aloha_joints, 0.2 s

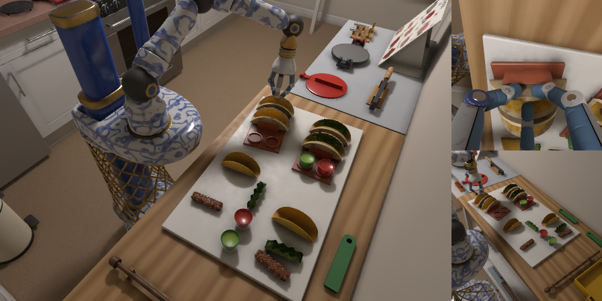R joints -88 53 -56 81 31 74 48, 381 386 84, 5 -23 -97, 96 -27 11, 20, tips 0 -17 147, 13 8 146, -18 12 146. Torso joints 529. Base. Camera 715 -507 785, -36 56 -74, 84 55 1
[-1.527, 0.920, -0.970, 1.412, 0.536, 1.287, 0.838, 0.14, 0.000, -0.017, 0.147, 0.013, 0.008, 0.146, -0.018, 0.012, 0.146, 0.529, 0.000, 0.000, 0.000]

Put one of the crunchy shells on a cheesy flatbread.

[-1.514, 0.866, -0.991, 1.396, 0.504, 1.341, 0.829, 0.19, 0.000, -0.021, 0.146, 0.018, 0.010, 0.146, -0.019, 0.012, 0.146, 0.529, 0.000, 0.000, 0.000]
